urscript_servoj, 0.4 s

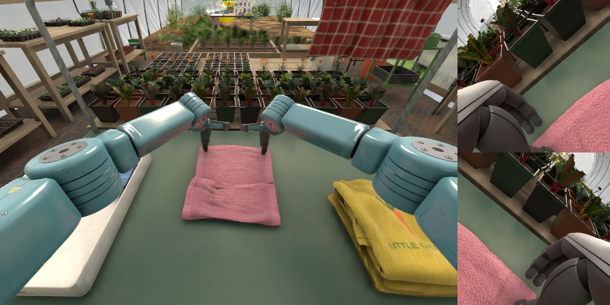R joints 95 13 -87 53 51 -61 57, 743 -124 25, 2 0 -100, 99 -14 2, 30, tips 15 24 124, 21 69 125, 4 69 125. L joints 94 1 -82 35 51 -58 47, 760 83 25, 3 0 -100, -100 -8 -3, 30, tips 15 -24 124, 21 -69 125, 4 -69 125. Torso joints 190. Base. Head 0 40. Camera 205 0 452, 77 0 -64, 0 -100 0
servoj([1.6593, 0.2259, -1.5233, 0.9215, 0.8949, -1.0733, 1.0034]) # right
rq_move(174) # right
set_thumb([0.015, 0.024, 0.124]) # right
set_index([0.021, 0.069, 0.125]) # right
set_middle([0.004, 0.069, 0.125]) # right
servoj([1.6398, 0.0246, -1.4273, 0.6185, 0.8860, -1.0069, 0.8173]) # left
rq_move(175) # left
set_thumb([0.015, -0.024, 0.124]) # left
set_index([0.021, -0.069, 0.125]) # left
set_middle([0.004, -0.069, 0.125]) # left
set_torso([0.190])
set_base([0.000, 0.000, 0.0000])
set_head([-0.0002, 0.6989])

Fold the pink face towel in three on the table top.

servoj([1.6528, 0.2242, -1.5239, 0.9168, 0.8904, -1.0668, 1.0045]) # right
servoj([1.6334, 0.0206, -1.4275, 0.6106, 0.8826, -0.9990, 0.8170]) # left
set_index([0.021, -0.070, 0.125]) # left
